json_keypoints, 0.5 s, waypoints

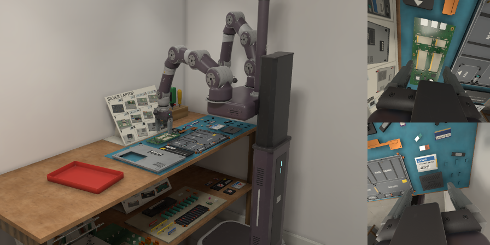R 314 -269 198, 0 0 -100, 0 -100 0, 94. L 494 95 55, 0 0 -100, -100 1 0, 79. Base. Camera -928 1764 785, 58 -76 -30, -80 -61 0
{"right": {"points": [314.1, -269.3, 318.1, 313.9, -212.2, 198.2, 313.9, -326.2, 198.0]}, "left": {"points": [494.1, 94.2, 175.4, 444.5, 95.0, 55.4, 543.5, 94.0, 55.3]}, "base": [0.0, 0.0, 0.000]}

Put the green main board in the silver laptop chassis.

{"right": {"points": [313.9, -269.0, 318.2, 313.8, -211.9, 198.2, 313.8, -325.9, 198.1]}, "left": {"points": [494.1, 94.3, 142.7, 444.5, 95.1, 22.7, 543.5, 94.1, 22.6]}, "base": [0.0, 0.2, 0.000]}
